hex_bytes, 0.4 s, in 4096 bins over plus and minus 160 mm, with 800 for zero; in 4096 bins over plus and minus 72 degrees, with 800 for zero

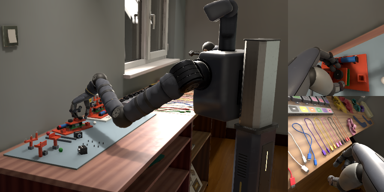R 377 340 2174, 9 100 2, -9 -1 100, 13, tips 15 27 124, 15 66 126, 7 44 74, -10 40 66, -22 39 60. L -315 477 1712, 0 100 0, 99 0 -14, 31, tips 15 -24 125, 23 -70 125, 6 -69 125, -10 -40 66, -21 -39 60. Base. Camera 551, 0 21 98, 100 -2 0

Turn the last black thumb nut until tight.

800800800800800800DFF8008008008008008008008008008008008008008008008027FF80B7F280280EC9F7FE7C180080083D8007FF849801800800800800800800800800800
